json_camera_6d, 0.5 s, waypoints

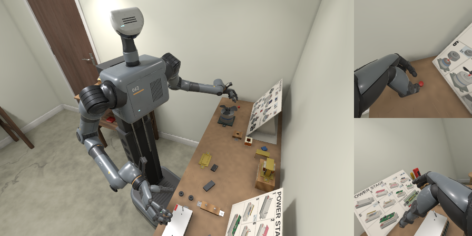R -28 332 691, 94 34 9, -8 44 -90, 96, tips 17 -13 122, 29 106 123, 6 107 125, -18 107 121. L 484 -148 1463, 53 84 14, -50 44 -75, 10, tips 17 -27 123, 25 -62 123, 6 -44 74, -13 -40 66. Base. Camera 897, -7 -78 -62
{"right": {"position": [-0.028, 0.332, 0.691], "rotation": [0.346, -0.831, -0.435, -0.076, 0.437, -0.896], "gripper": 0.096, "thumb": [0.017, -0.013, 0.122], "index": [0.029, 0.106, 0.123], "middle": [0.006, 0.107, 0.125], "ring": [-0.018, 0.107, 0.121]}, "left": {"position": [0.484, -0.148, 1.463], "rotation": [0.689, -0.323, -0.649, -0.497, 0.441, -0.747], "gripper": 0.010, "thumb": [0.017, -0.027, 0.123], "index": [0.025, -0.062, 0.123], "middle": [0.006, -0.044, 0.074], "ring": [-0.013, -0.040, 0.066]}, "base": [0.000, 0.000, 0.000]}

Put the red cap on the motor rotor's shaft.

{"right": {"position": [-0.028, 0.332, 0.691], "rotation": [0.346, -0.831, -0.436, -0.077, 0.438, -0.896], "gripper": 0.096, "thumb": [0.017, -0.013, 0.122], "index": [0.029, 0.106, 0.124], "middle": [0.006, 0.107, 0.125], "ring": [-0.018, 0.107, 0.121]}, "left": {"position": [0.488, -0.145, 1.472], "rotation": [0.677, -0.345, -0.650, -0.494, 0.441, -0.749], "gripper": 0.019, "thumb": [0.017, -0.021, 0.124], "index": [0.026, -0.071, 0.125], "middle": [0.006, -0.044, 0.075], "ring": [-0.013, -0.040, 0.067]}, "base": [0.000, 0.000, 0.000]}
